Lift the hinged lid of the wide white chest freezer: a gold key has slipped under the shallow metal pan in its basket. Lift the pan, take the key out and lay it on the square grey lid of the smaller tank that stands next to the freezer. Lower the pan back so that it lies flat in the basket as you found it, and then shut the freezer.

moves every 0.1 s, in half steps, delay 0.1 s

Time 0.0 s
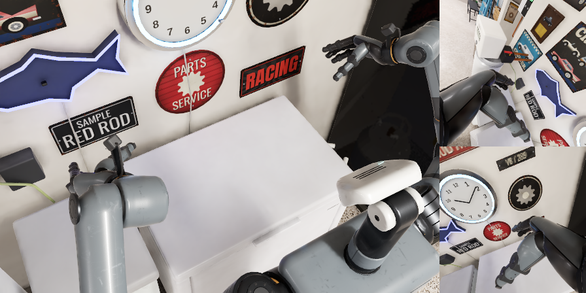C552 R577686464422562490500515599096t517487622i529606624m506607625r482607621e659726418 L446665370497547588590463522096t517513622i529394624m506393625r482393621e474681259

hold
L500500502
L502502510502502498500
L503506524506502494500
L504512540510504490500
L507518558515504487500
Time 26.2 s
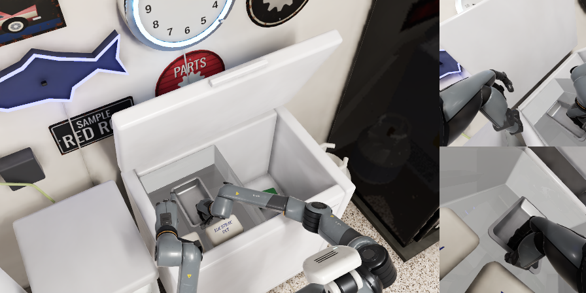C552 R489894460504600495441507580003t517533623i524552624m506551624r487553621e587823424 L463812423492585553513553416025t517482608i527425609m506456575r487460567e478849317

hold
Ri498479489m500489494
Rm500488494r501493497
R502504500
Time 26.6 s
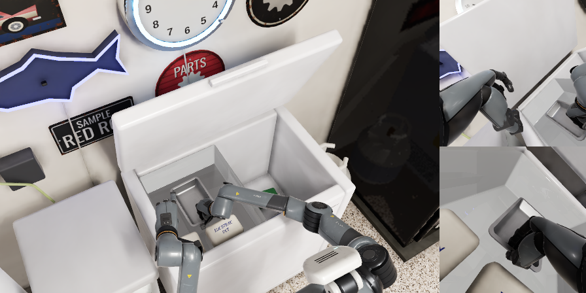C552 R489894460503600496440506580000t517535622i524552624m506551624r487549622e587823424 L463812423491585553513553416025t517482608i527425609m506456575r487460567e478849317

hold
R502502500
R500486504502502502500
R500466508508502506500e513480519
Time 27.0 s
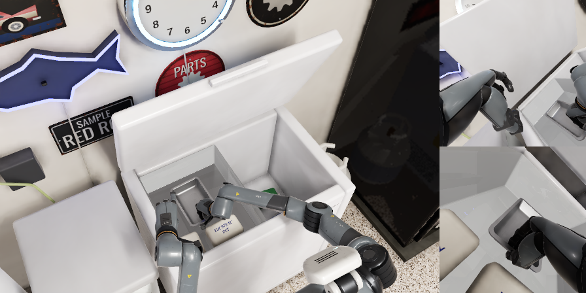C552 R489893460503600496440505580000t517535622i524551624m506551624r487548621e587823424 L463812423491585553513553416025t517482608i527425609m506456575r487460567e477849317

R497448512512500509500
R493434514516500511500
R493426514519500515500
R497418512521498517500
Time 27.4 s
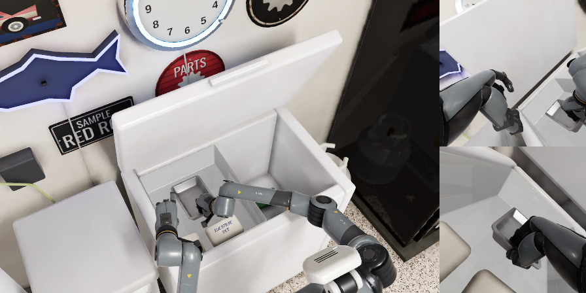C552 R488883462496600505441494580000t517537622i524552624m506550624r487548621e592819428 L463812423492585553513553416025t517482608i527425609m506456575r487460567e478849317

R508410502523496517500
R518402493523496517500t504528487i498477488r500494497e553482520
R529400485519496513500e557484517
R537404484514496511500e557476517
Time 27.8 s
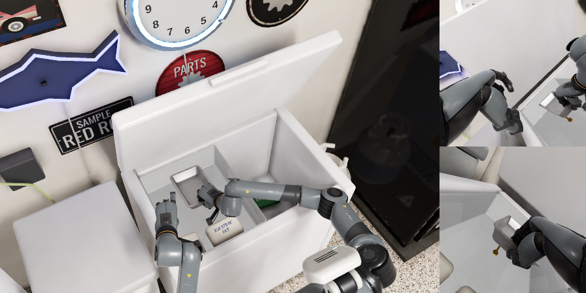C552 R489864464483596521441473576000t517538621i524552624m506550624r487548621e601814433 L463812423492585553513553416025t517482608i527425609m506456575r487460567e477849317

R543408484512496511500e559470515
R547410484512496509500e562470511
R559418489512496509500
R572428495512494509500
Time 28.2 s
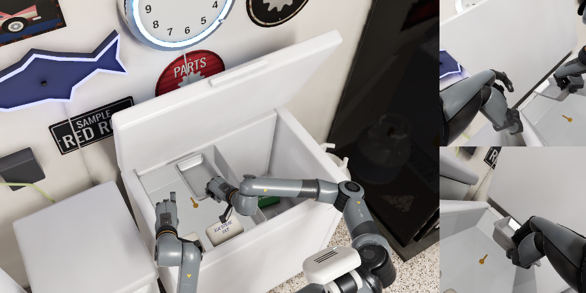C552 R497843460475592530442460571000t517538621i524552625m506550624r487547621e614809436 L463812423492585553513553416025t517482608i527425609m506456575r487460567e477849317

R584444504510494508500
R590456512508496506500
R587468514506496506500
R577476514506496504500e587474470
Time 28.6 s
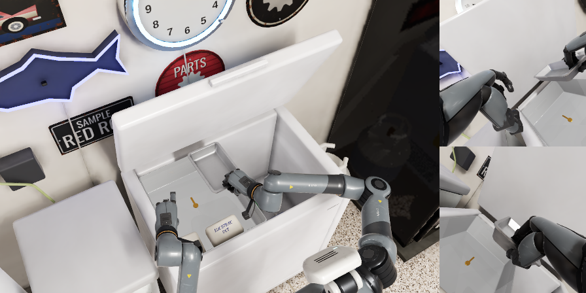C552 R514830461468587536442451565000t517538621i524552625m506550624r487547621e634801434 L463812423492585553513553416025t517482608i527425609m506456575r487460567e477849317

R560484511506498504500e567486471
R542488508
R522494503
hold
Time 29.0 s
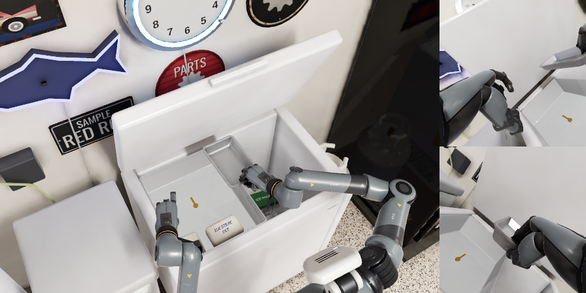C552 R527826463464585539442447562000t517538621i524552625m506550624r487547621e649796429 L463812423492585553513553416025t517482608i527425609m506456575r487460567e477849317

L500500500
hold
Rt504527488i498476487m500489493 L502500502
L503508516496504502500
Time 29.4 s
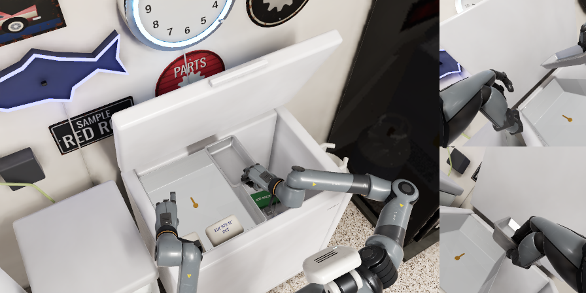C552 R528826463464585539442447562000t517538621i524552625m506550624r487547621e650796428 L463812423492585553514553416025t517482608i527425609m506456575r487460567e477849317

L504520534492508506500
L507530554488512509500
L511538571483518511500
L514544581479520513500
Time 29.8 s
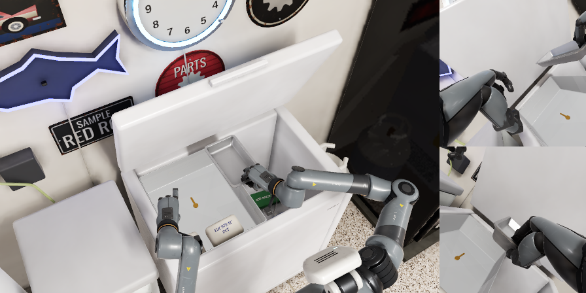C552 R528826463464585539442447562000t517538622i524552625m506550624r487547621e650796428 L464816430491587548507549413025t517482608i527425609m506456575r487460567e475847321

L516550587479522513500
L516556587479522513500
L516562583481520513500
L517568575483518513500
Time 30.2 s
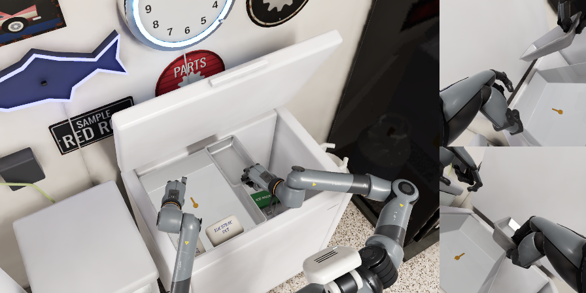C552 R528826463464585539442447563000t517538622i524552625m506550624r487547621e650796428 L467829449489593534486532406025t517482608i527425609m506456575r487460567e470838337

R500498500 L515576567485516511500
L513584559488514509500
L514590551490512508500
L512594541492510506500
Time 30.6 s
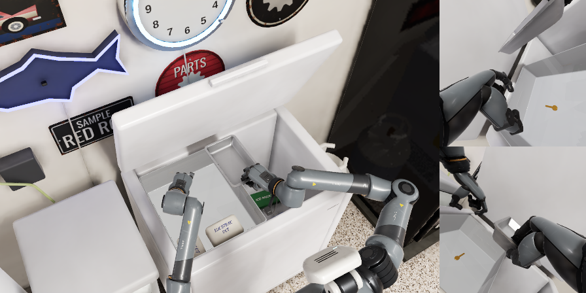C552 R528826463464585539442447562000t517538622i524552625m506550624r487547621e650796428 L470846463485596524473520406025t517482608i527425609m506456575r487460567e473834346

L511598533494510506500
Rt503526488i498476486r500494496 L511598529496508506500
L511600529496506504500
R500500500 L511600529494506504500
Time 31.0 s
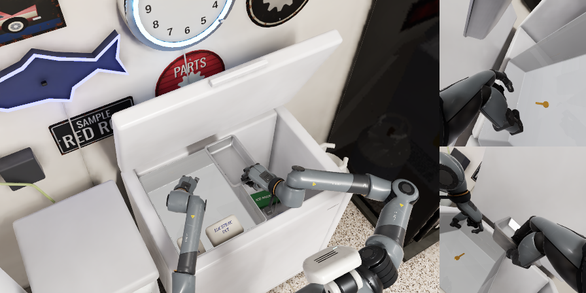C552 R528826463464585539442447562000t517538622i524552625m506550624r487547621e650796428 L472864469483596521467514407025t517482608i527425609m506456575r487460567e476835350

L511598529494506504500
L511590525496506504500
L509578520498506504500
L507558516498504502500
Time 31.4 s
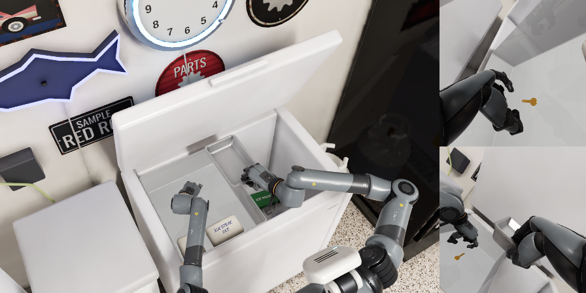C552 R528826463464585539442447563000t517537622i524552624m506550624r487547621e650796428 L474885474481597517462508408025t517482608i527425609m506456575r487460567e483833357

L505540512498502502500
L504520506
L502508500
hold
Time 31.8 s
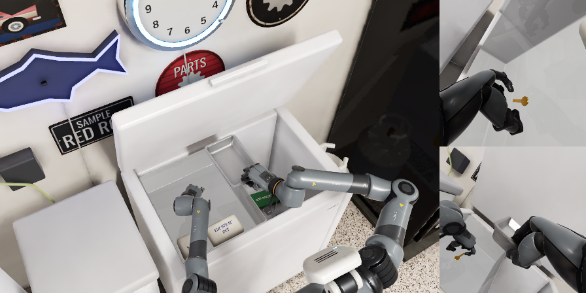C552 R528826463464585539442447563000t517537622i524552624m506550624r487547621e650796428 L474895477480597516460506408025t517482608i527425609m506456575r487460567e488831363

hold
L504510500
L508522498t500498499i500503499m500500499r500500499
L508524498500502500500t500500499i500501500m500499500r500499500
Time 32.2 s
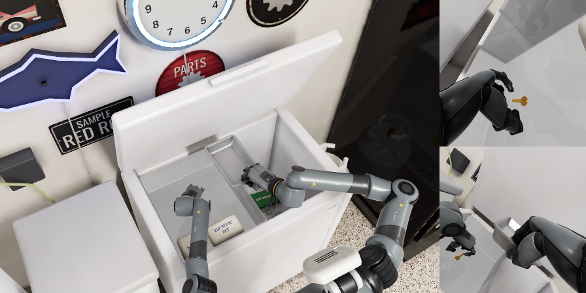C552 R528826463464585539442447562000t517537622i524552624m506550624r487547621e650796428 L475896477480597516461507408025t517482608i527425609m506456575r487460567e488831363

L504522498t500498499i500502499m500500499r500500499
L502518500t500501500i500500501m500500501r500500501
Rt503525489i498475486m500489493 L500516500
L500510500
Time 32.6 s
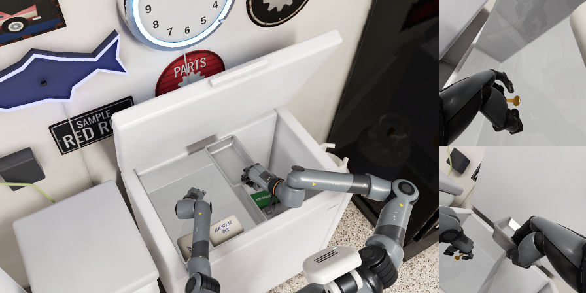C552 R528826463464585539442447562000t517537622i524552624m506550624r487547621e650796428 L476901476480597516460507409023t517481607i526427609m506456575r487460566e491830365

hold
hold
L500504500
L500508500
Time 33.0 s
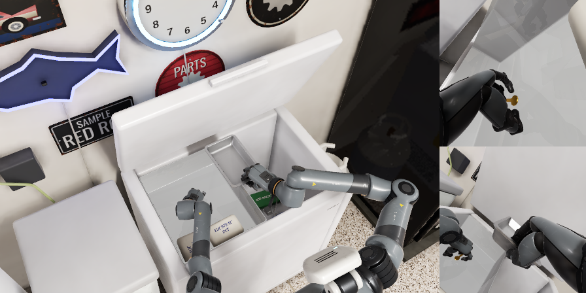C552 R528826463464585539442447562000t517537622i524552624m506550624r487547620e650796428 L476902476480597516460507409024t517482607i526426609m506456575r487460567e491830365

hold
Lt500500501
Li500500499
hold
Lt500500501
L498504502
L498502504
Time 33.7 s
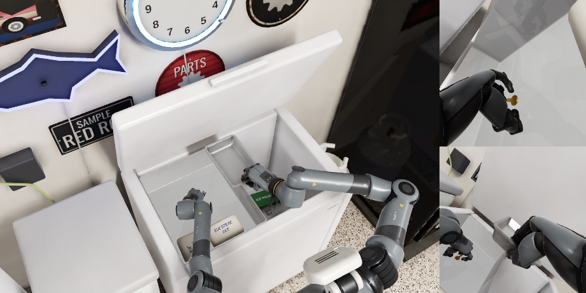C552 R528826463464585539442447562000t517537622i524552624m506550624r487547620e650796428 L476902476479597516460506409024t517481607i526426608m506456575r487460567e492830366

L498504504
hold
hold
L500506498
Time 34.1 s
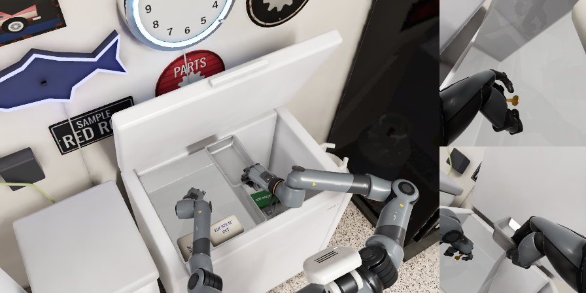C552 R528826463464585539442447562000t517537622i524552624m506550624r487547620e650796428 L476902477480597516460506409024t517481607i526426608m506456575r487460567e492829367

Lt500495500i499504500
hold
Li500504500
Li500504500
Li500504501
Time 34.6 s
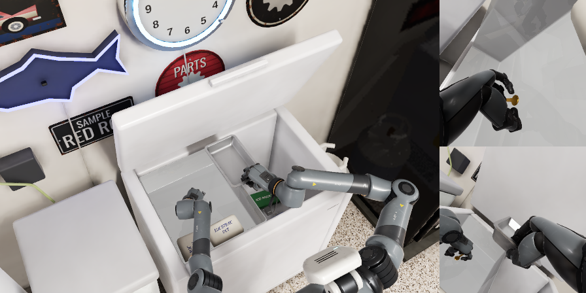C552 R528826463464585539442447562000t517537622i524552624m506550624r487547620e650796428 L476902477480597516460506409017t517477607i526431608m506456575r487460567e492829366

Lt501498501i500504501
Lt501497500i500505500
Rt503524490i498474485m500488492r500495497 Lt501496501i500505500
Li499505500
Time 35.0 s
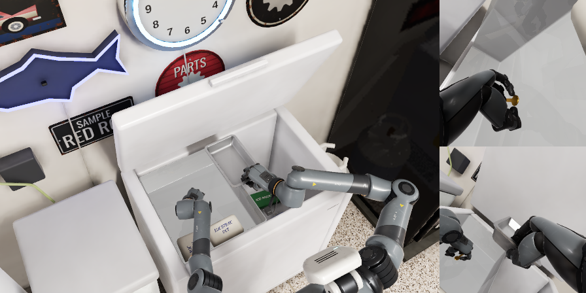C552 R528826463464585539442447562000t517537622i524552624m506550624r487547620e650796428 L476902477480597516460506409012t517474607i525437609m506456575r487460567e492829366

Lt500496500i499505500
Li499505500
Lt500500499i500502499m500500499r500500499
Lt501497499i500503498m500500497r500500497
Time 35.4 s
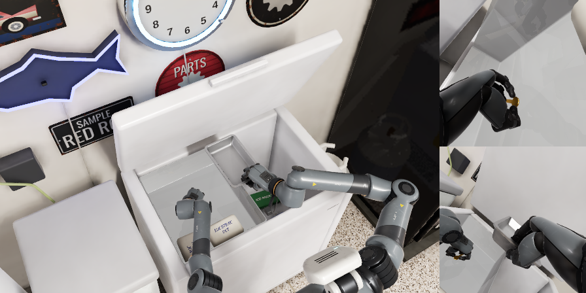C552 R528826463464585539442447562000t517537622i524552624m506549623r487547620e650796428 L476902477480597516460507409009t517473608i525440610m506456575r487460567e492829366

hold
L500500498m500500497r500500497
L500494500i500504498m500500497r500500497
L500484500
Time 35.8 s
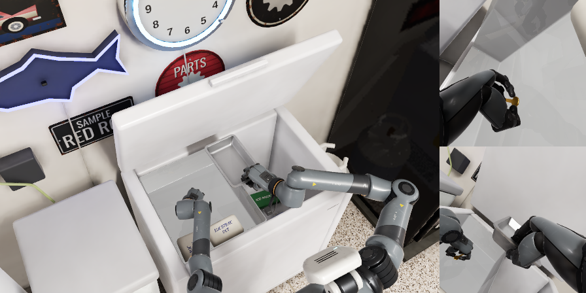C552 R528826463464585539442447562000t517537622i524552624m506549623r487547620e650796428 L476902477480597516460506409009t517472608i525439609m506456572r487460564e492829366

L500476500m500500497r500500497
L500470498t501499499m500500497
L500464498t501500499i500503499r500499498
L500470500r500499500
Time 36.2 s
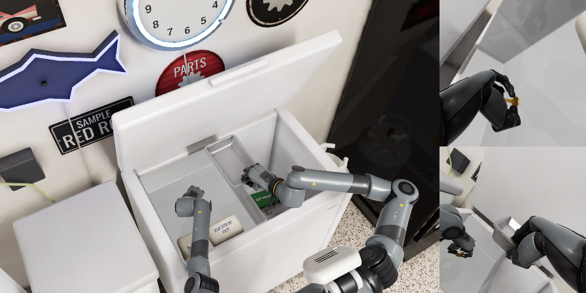C552 R528826463464585539442447562000t517537622i524552624m506549623r487547620e650796428 L476896477480597516460507409009t517473608i525439609m506456568r487460560e489830364

L500486500t500499499m500500501
hold
hold
hold
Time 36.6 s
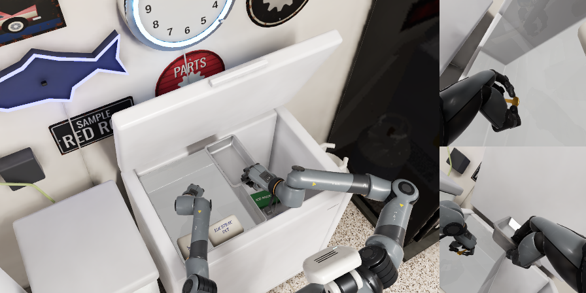C552 R528826463464585539442447562000t517537622i524552624m506549623r487547620e650796428 L476894477480597516460506409009t517473608i525439609m506456568r487459560e488831363

Rr500496498 L498478496500498500500
L494454490500496500500
L491432482500494500500
L489416477500494500500
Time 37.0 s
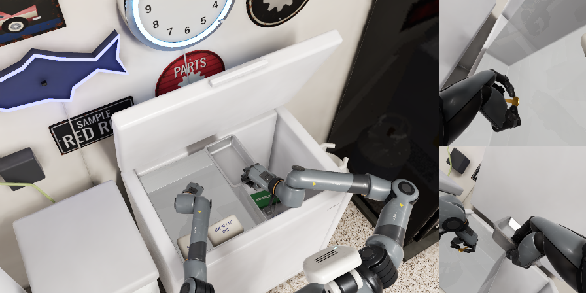C552 R528826463464585539442447562000t517537622i524552624m506549623r487547620e650796428 L475887476479597515462506408009t517473608i525439609m506456569r487459560e486832361

L487402477500494500500
L487396475500492500500
L487394473498492500500i500503498m500500499
L485394473498492500500t501496498i500505498r500500499
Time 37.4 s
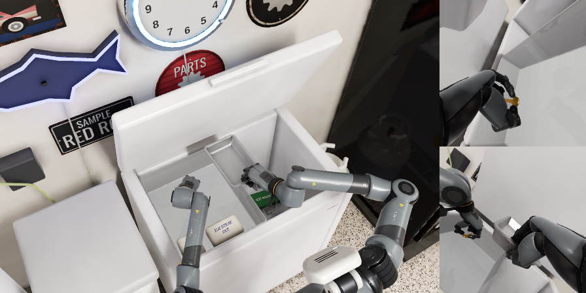C552 R528826463464585539442447562000t517537622i524552624m506549623r487547620e650796428 L472863470478597515467507406009t517473608i525439609m506456568r487459560e478832354

L481394469500492500500m500500498
L476398463500490500500m500500498r500499498
L466406452498488498500
L458416446498486498500
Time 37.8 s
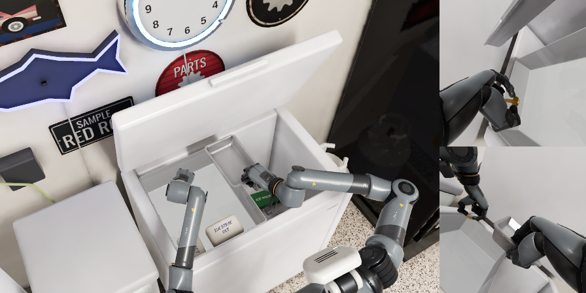C552 R528826463464585539442447562000t517537622i524552624m506549623r487547620e650796428 L468844464477596514473507404009t517472608i525439610m506456566r487458559e473830352

L449430438498482500500
L441442429498482500500
L433456425498482500500
L430468421500480500500
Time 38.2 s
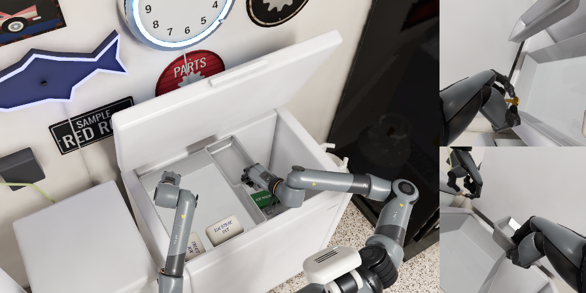C552 R528826463464585539442447562000t517537622i524552624m506549623r487547620e650796428 L455829448476597510487507401009t517472608i525439610m506456566r487458558e465828343

L428480419498480500500
Rt502525490i498474484 L426488418498480500500
L424490420498480500500
L424492420498480500500
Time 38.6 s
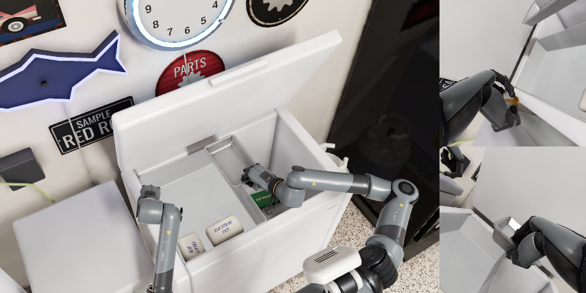C552 R528826463464585539442447562000t517537622i524551624m506549623r487547620e650796428 L441825432475597507500507400009t517472608i525439610m506456566r487458558e461829334

L424498422500484500500
L421506426500488500500t500498499m500500499
L419516432498492500500t500499499i500505498m500500501r500500501
L421524438498494500500
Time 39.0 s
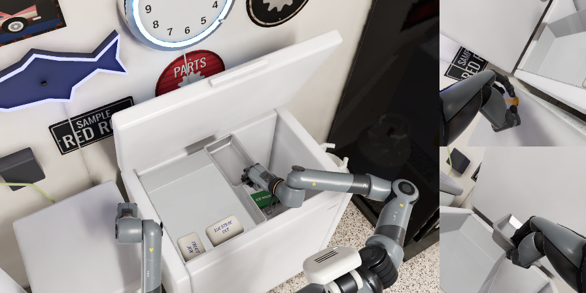C552 R528826463464585539442447562000t517536622i524551624m506549623r487547621e650796428 L424825416475597504511507401009t517472608i525439610m506456566r487458558e459830321

L432528451m500500502r500501502
L448526464m500500502
L467526476
L483526487
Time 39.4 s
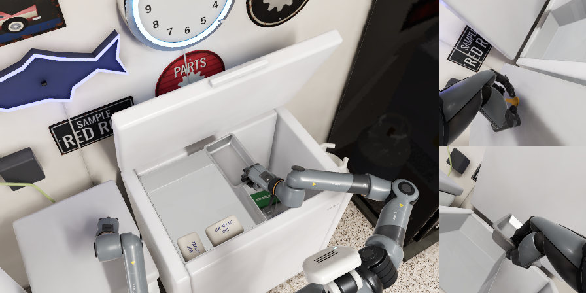C552 R528826463464585539442447562000t517536622i524551624m506549623r487547621e650796428 L411831406475597503513507401009t517472608i525439610m506456568r487459560e458831313

L494528496
L498528500
L500516500
hold
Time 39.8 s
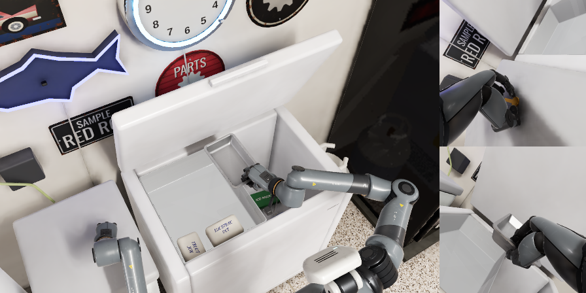C552 R528826463464585539442447562000t517536622i524551624m506549623r487547621e650796428 L409836405474597503513507401009t517473608i525439610m506456568r487459560e459833311

L500508500t501498499
Lt501497499i500505498
Lt501498499i500504498m500500499
Lt500499500i500501500m500500499
Lt500501500i500499500m500500501
Rt503526489 Lt500502500i500499500m500500501
Lt500503500i500498500
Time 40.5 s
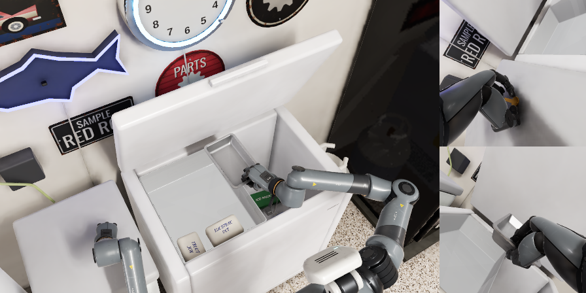C552 R528826463464585539442447562000t517536622i524551624m506549623r487547621e650796428 L409836405474597503513507401009t516473608i525439609m506456568r487459560e459833311

Lt500504501i500497501
Lt500508502i501491501m500500501r500500501
Lt501508502i501490501m500500503r500501503
Lt502507501i501490500m500500504r500501505
Lt502505500m500500504
